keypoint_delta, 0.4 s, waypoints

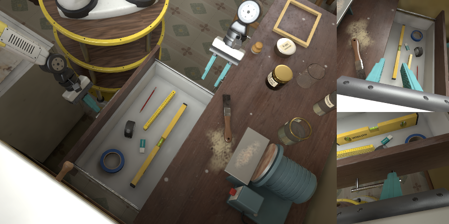R -191 1056 420, 48 82 -31, -54 0 -84, 0. L 246 840 468, -31 81 -51, -86 0 52, 42. Camera 1201, 10 93 37, 99 -11 0

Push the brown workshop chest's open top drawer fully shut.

R541500474 L499500500
